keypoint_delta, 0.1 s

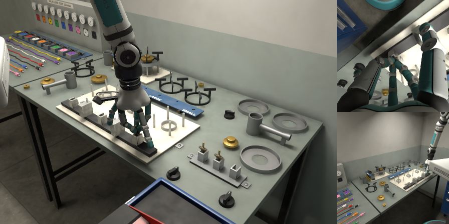R -100 514 765, 4 100 4, 66 -6 75, 1, tips 0 -7 146, 90 -29 145, 6 8 147, -6 8 147, -95 -31 143. Base. Camera 589, 0 51 86, 100 0 0

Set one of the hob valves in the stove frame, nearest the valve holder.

R500501500503499503497500496t500502499i500500500m499497499r501497499l499500499 B500500500
